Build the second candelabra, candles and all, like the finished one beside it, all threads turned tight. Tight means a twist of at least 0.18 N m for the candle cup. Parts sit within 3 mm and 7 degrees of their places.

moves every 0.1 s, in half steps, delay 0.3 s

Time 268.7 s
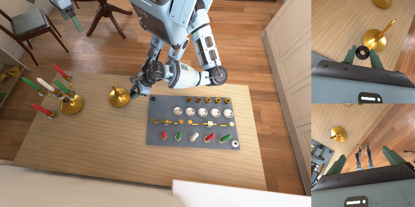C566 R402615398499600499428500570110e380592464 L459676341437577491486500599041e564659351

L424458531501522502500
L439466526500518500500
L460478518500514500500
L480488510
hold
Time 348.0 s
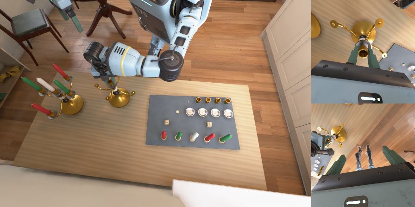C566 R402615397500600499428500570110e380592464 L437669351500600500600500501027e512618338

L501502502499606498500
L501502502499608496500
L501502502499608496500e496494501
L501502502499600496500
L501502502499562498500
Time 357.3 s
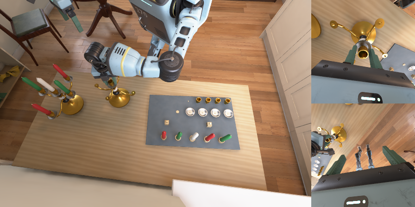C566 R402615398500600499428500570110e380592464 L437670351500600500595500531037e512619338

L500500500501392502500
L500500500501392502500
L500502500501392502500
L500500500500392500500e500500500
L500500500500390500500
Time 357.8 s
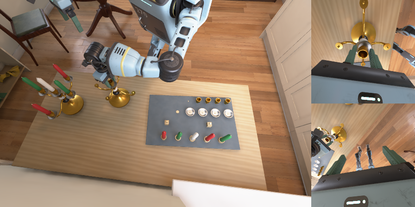C566 R402615398500600499428500570110e380593463 L437670351500600500524500597037e512620338

L500500500499392503500
L500500500501392502500e502504499
L502500499501392502500
L500500500501392502500
L500500500501392502500
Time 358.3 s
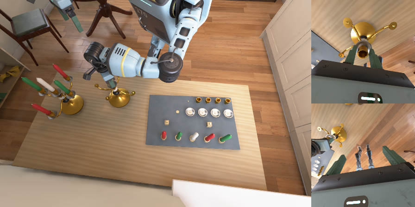C566 R402615398500600499428500570110e380593463 L437670351500600500430500572037e512622338

L500500500501392502500e498502501
L500500500500390500500
L500498500500390500500
L500502500501392502500e500506500
L500500500499400503500
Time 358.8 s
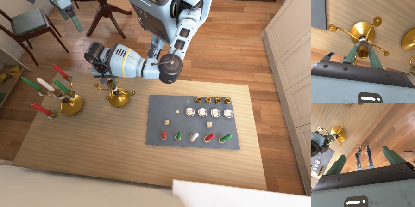C566 R402615398500600499428500570110e380593463 L437670351500600500401500489037e512623338

L502500499498436501500
hold
hold
hold
L498500501502546499482
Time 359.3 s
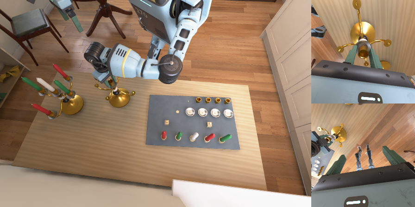C566 R402615398500600499428500570110e380593463 L437670351500600500447500415037e512624339

L498500501502590499500
L500500500499606498500e502488499
L501500502499608498500
L500500500499610498500
L500500500499610498500
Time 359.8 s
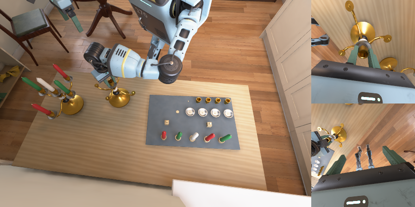C566 R402615397500600499428500570110e380593463 L437670351500600500417500445028e512623339

L500500500499608498500
L500500500499604498500e499490498
L500500500499580498500
L500500500499552496500
L500500500499538496500
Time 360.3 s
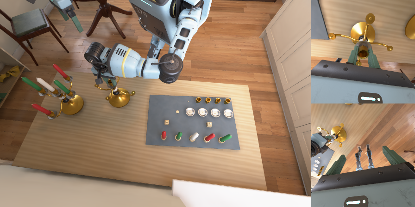C566 R402615397500600499428500570110e380593463 L437670351499600500405499533028e512623338

L500500500499536498500
L500500500499536498500
L500500500499540498500
L500500500499564498500
L500500500499592496500e498490501
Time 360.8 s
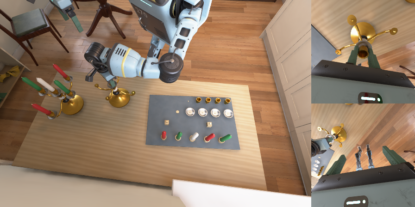C566 R402615398500600499428500570110e380593463 L437670351499600500438499578028e512622338

L500500500499606496500
L501500502497608497500
L501500502497610499500
L501500502497610499500e497492499
L501500502497608499500
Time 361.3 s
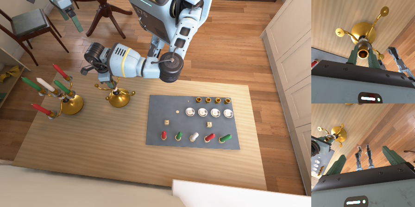C566 R402614397500600499428500570110e380592463 L437670351500600501498499600028e512621338

L501500502497608499500
L501500502497610499500
L501500502499610498500e498492501
L501500502499608498500
L501500502499608498500
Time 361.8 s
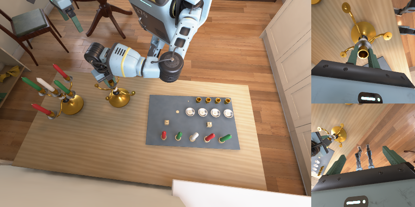C566 R402615397500600499428500570110e380593463 L437670351500600501584500554028e512620338

L501500502499610498500
L501500502499610498500e498492501
L501500502499608496500
L501500502499608496500
L501500502499610498500
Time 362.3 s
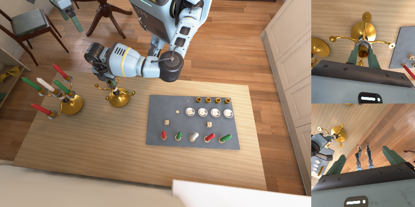C566 R402615397500600499428500570110e380593463 L437670351499600501585501448028e513618338

L501502502499602498500
L501500502497564499500
hold
L501500502497504499500
hold
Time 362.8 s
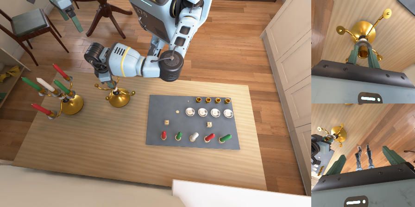C566 R402615397500600499428500570110e380593464 L437670351499600501513501401028e512618338

hold
L501500502499454498510e496494500
L501500502500408500509
L500500500498392501500
L499498498498392501500e503498501
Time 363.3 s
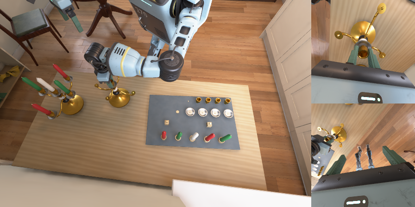C566 R402615397500600499428500570110e380592464 L437670351499600501502501400028e512618338

L500502500500390500500
L500502500500390500500
L500502500500392500500e500502500
L500498500499392503500
L500498500499392503500
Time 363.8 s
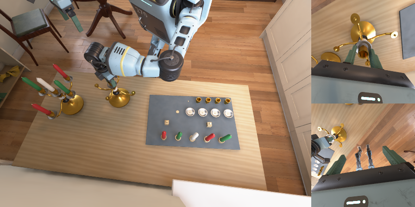C566 R402614398499600499428500570110e380592464 L437670351500600500582500443037e512618338

L502500499501392502500e500502500
L500500500501390502500
L500500500501390502500
L500500500500392500500e498502501
L500500500500392500500
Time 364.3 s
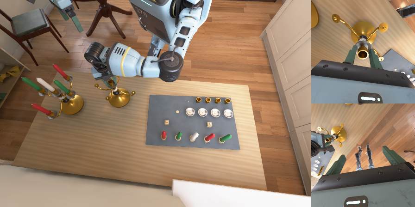C566 R402615398500600499428500570110e380593464 L437670351500600500592500539037e512619338

L500500500501392502500
L500502500501392502500e500504500
L500500500501392502500
L500498500501392502500
L500500500501390502500e500504500
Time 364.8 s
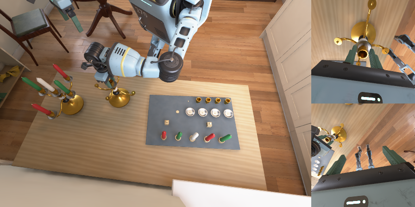C566 R402615398500600499428500570110e380593463 L437670351500600500504500600037e512621338

L500502500500390500500
L500500500500392500500
L500500500501392502500e500504500
L500500500499392503500
L502500499501392502500
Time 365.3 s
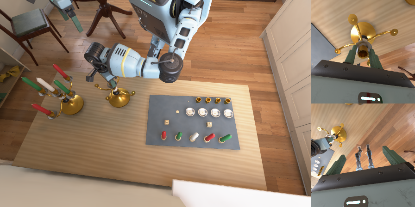C566 R402615398500600499428500570110e380593463 L437670351500600500423500564037e512622338

L500500500501392502500e498504501
L499500498500390500500
L498498501500390500500
L500500500501398502500
L502500499499438503500e502500499
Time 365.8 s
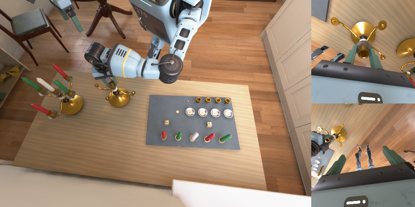C566 R402615398500600499428500570110e380593463 L437670351500600500405500469037e512623338

L502502499500478500500
L500500500500496500500
hold
hold
L500500500500546500482
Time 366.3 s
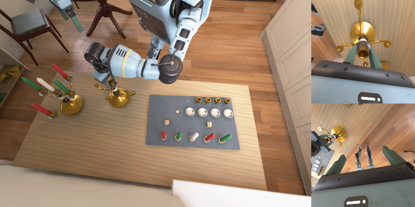C566 R402614398500600499428500570110e380593463 L437670351500600500447500415037e512624339

L500500500499592498500
L500500500499608498500
L501500502499608498500e502490499
L501500502499608498500
L501500502499608498500
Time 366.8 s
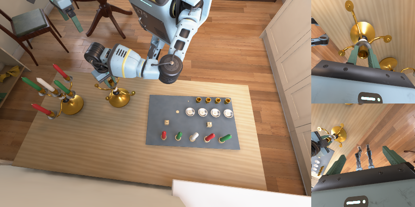C566 R402615397500600499428500570110e380593463 L437670351500600500416500445028e512624339

L501500502499610498500
L501500502499610498500e499490498
L501500502499608496500
L501500502499608496500
L501500502499610496500
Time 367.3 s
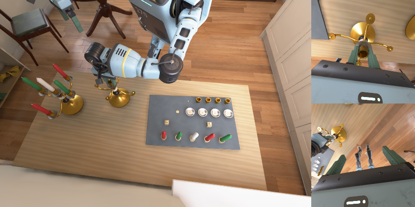C566 R402615397500600499428500570110e380593464 L437670351499600500406499533027e512623339

L501500502499610496500
L501500502499608496500e500490500
L501500502499604496500
L501500502499580496500
L501500502497552499500
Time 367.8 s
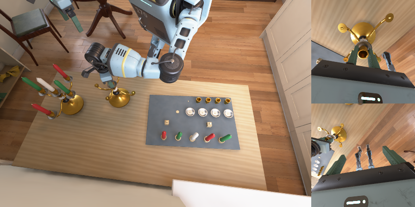C566 R402615397500600499428500570110e380593463 L437670351499600500478499598027e513622338

L501500502497538499500
L501500502497536499500
L501500502497536499500
L501500502497536499500
L501500502497538499500
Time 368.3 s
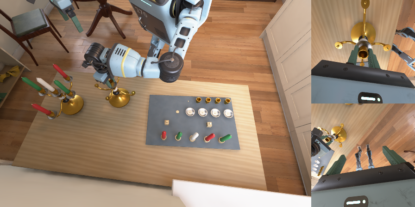C566 R402615397500600499428500570110e380593463 L437670351499600501546500589027e512620338

L501500502497538499500
L501500502497536499500e497492499
L500500500500492500500
hold
hold
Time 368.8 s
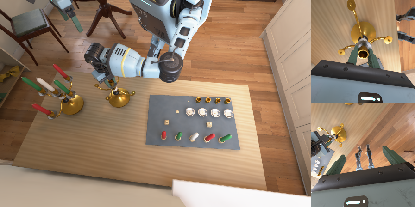C566 R402615397500600499428500570110e380593463 L437670351500600500573500568027e512620338

hold
hold
L500500500500514500500
L500500500500530500500
L500500500500538500500
L500500500500536500500
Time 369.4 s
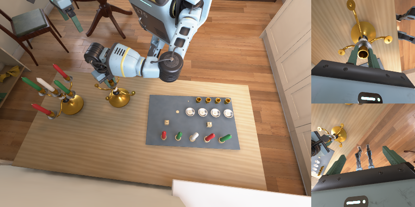C566 R402615398500600499428500570110e380593463 L437670351500600500569500572027e512620338

L500500500500522500500
hold
hold
hold
hold
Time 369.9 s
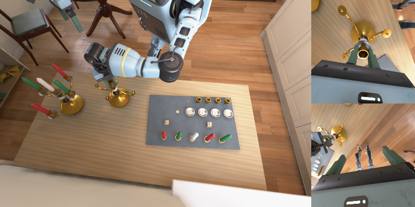C566 R402615398500600499428500570110e380593463 L437670351500600501585500553027e512620338

L500500500500518500500
L500500500500530500500
L500500500500522500500
L500500500500510500500
hold
hold
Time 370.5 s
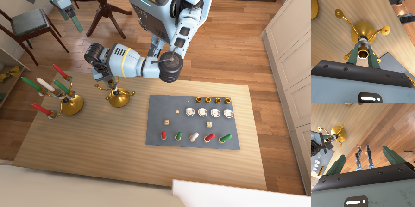C566 R402615398500600499428500570110e380593463 L437670351500600501591500541027e512620338

hold
L500500500500502500512
hold
hold
hold
hold
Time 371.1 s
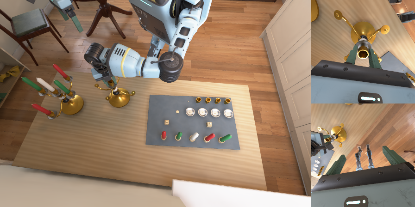C566 R402615398500600499428500570110e380593463 L437670351500600501592500539039e512620338

hold
L500486500
L502468499498498501500
L506442500498492501500
L516426498500484500500
L545440489500474500500
L576472479500468500500
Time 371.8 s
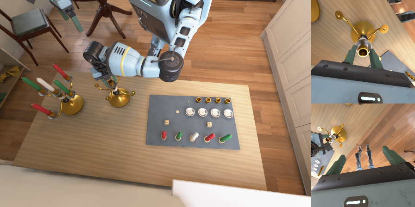C566 R402615397500600499428500570110e380593463 L437666351500600500592500540039e513617338

L593510475500470500500e595502480
L598534475500474500526
L598546477500476500500
L598550477500476500500
L599546475500476500500
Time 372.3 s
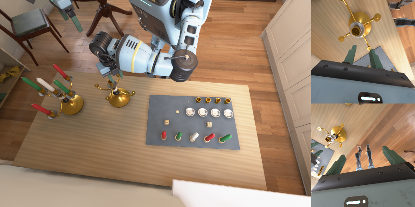C566 R402614397500600499428500570110e380592464 L454658347499600500579501561039e532615333

L598546475502476499500
L598546475502476499500
L598546475500476500500
L598546477500476500500
L598548477499478498500
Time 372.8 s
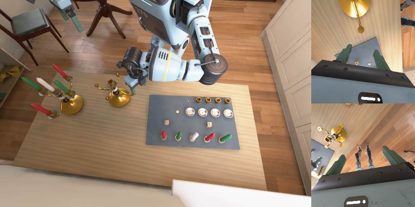C566 R402615398500600499428500570110e380592464 L481671340499600500563500578065e561620336

L598548475499478498500
L598546475500476500500
L598546477500476500500
L598546477500476500500
L598546475500476500500
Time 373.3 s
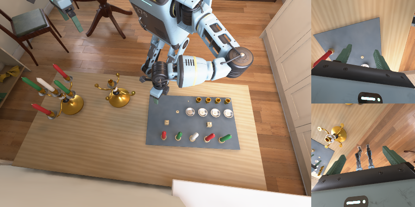C566 R402615398500600499428500570110e380592464 L505682334500600500546500589065e581620343

L598546475502478499500
L594544477502478499500
L585540480500480500500e534486534
L561530487500484500500e525494525
L538518492500490500500
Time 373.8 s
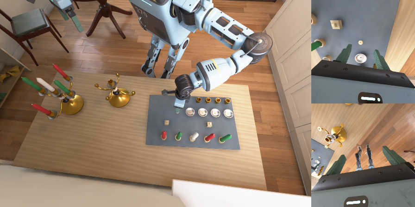C566 R402615398500600499428500570110e380592464 L532695328500600500525500597065e599614356

L517506494
hold
hold
hold
hold
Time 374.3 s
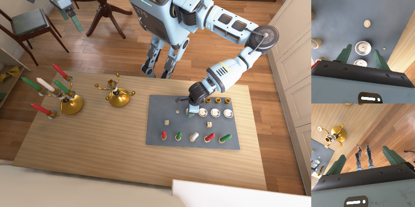C566 R402614398500600499428500570110e380593463 L547702324499600500513500599065e604612362

hold
hold
L498500501
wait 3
L504512500
L510522503
L510530503
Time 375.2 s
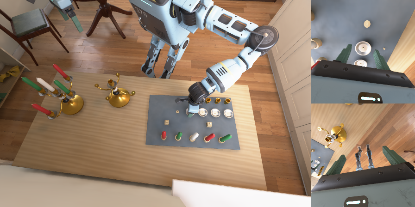C566 R402615398500600499428500570110e380593463 L547701324500600500513500599065e604612361

L506532500
L502524499
L501512502
hold
L500500500
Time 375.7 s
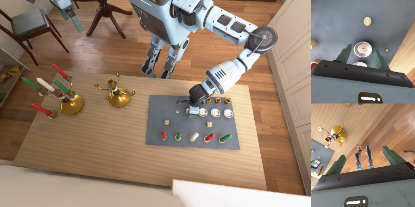C566 R402615398500600499428500570110e380593463 L548707324500600500513500599065e603612360

L499500498500500500483
hold
L500500500
hold
hold
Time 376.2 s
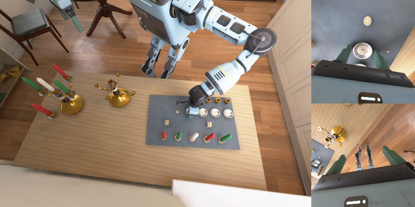C566 R402615398500600499428500570110e380593463 L549709325500600500513500599060e602613360

hold
L500486500
L500470500500496500500
L500444500500490500500
L501420502500482500500
L503402501500476500500
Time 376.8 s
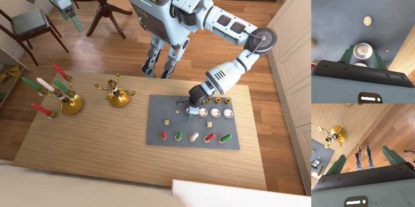C566 R402615397500600499428500570110e380593463 L549706324500600500512500599053e603612361

L502396499500474500500e522490530
L500392500500474500500
L496392501500474500500
L486396503500472500500
L472400504500468500500
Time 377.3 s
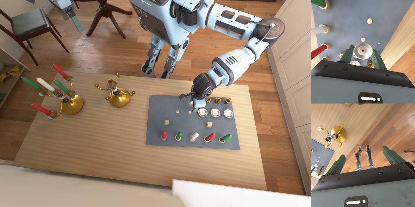C566 R402615398500600499428500570110e380593463 L548683325499600500493500600053e608608367

L448412509500466500500
L428426513500464500500
L412448517500466500500
L400468519500468500500
L394486519500470500500
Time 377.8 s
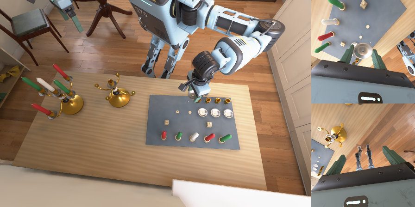C566 R402615398500600499428500570110e380593463 L538655327500600499461500592053e605609363

L392496520501472502500
L392500520499474503500e410514438
L393500522499474503500
L393498522499474503500
L393500522501474502500
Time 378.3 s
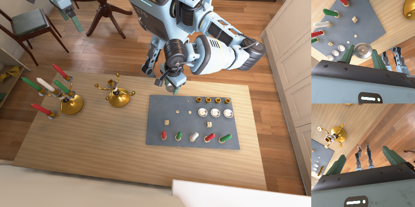C566 R402615397500600499428500570110e380593463 L510650332500600500438500579053e583614344

L394500519501474502500
L392500520501474502500e398494475
L395500521500474500500e399482483
L393498522498474501500e398482490
L393500522499474503500e400476498
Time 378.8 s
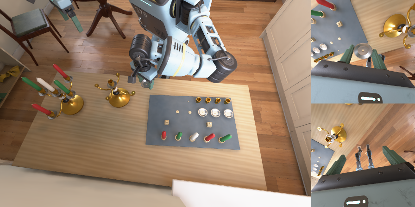C566 R402615397500600499428500570110e380593463 L484650338500600500422500563053e560617335

L395500521501474502500e399476505
L395498521501474502500e399484511
L395500523501474502500
L395500521499476503500
L395502521498474501500
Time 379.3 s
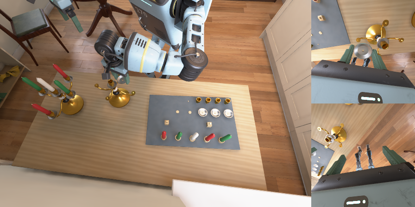C566 R402615397500600499428500570110e380593463 L455650344501600500409501542053e531611333

L395508521500472500500
L397516522501472502500
L407538519499470503500
L420562516499466503500e430518546
L444580511500468500500
